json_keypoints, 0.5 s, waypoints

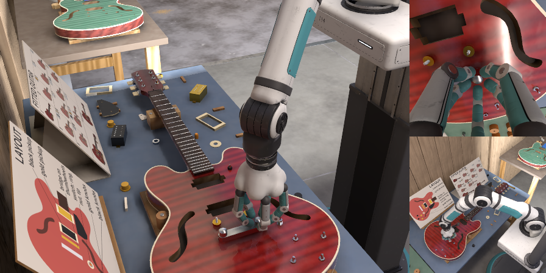R 545 333 97, 0 0 -100, -37 93 0, 23, tips 0 -20 147, 19 -6 147, 11 16 146, -12 16 146, -19 -6 147. Base. Camera 898 970 802, -29 -77 -56, -93 37 -3
{"arm": {"points": [544.8, 333.1, 217.5, 552.5, 313.3, 97.4, 536.7, 353.4, 97.5], "thumb": [0.0, -19.7, 146.6], "index": [18.5, -6.3, 146.8], "middle": [11.2, 15.8, 146.2], "ring": [-11.5, 15.8, 146.4], "little": [-19.2, -5.9, 146.9]}, "base": [0.0, 0.0, 0.000]}

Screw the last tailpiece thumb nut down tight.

{"arm": {"points": [544.6, 332.9, 215.7, 566.2, 329.6, 95.8, 523.9, 335.8, 95.6], "thumb": [0.0, -19.4, 146.7], "index": [18.6, -6.4, 146.8], "middle": [11.1, 15.7, 146.2], "ring": [-11.7, 15.1, 146.4], "little": [-19.1, -5.8, 147.0]}}
